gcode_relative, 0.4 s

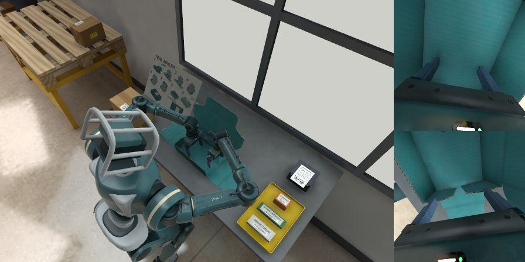R 452 -129 93, 0 0 -100, 100 -2 0, 110. L 451 40 16, 0 -13 -99, -100 2 0, 89. Base. Camera -117 -547 1234, 43 43 -79, 70 -71 -1

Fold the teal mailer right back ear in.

T1 G91 G1 X-3.4 Y0.5 Z-9.0 A0.2 B-0.7 C0.3 S68.2
T2 G91 G1 X0.0 Y0.0 Z0.0 A0.0 B0.0 C0.0 S89.9
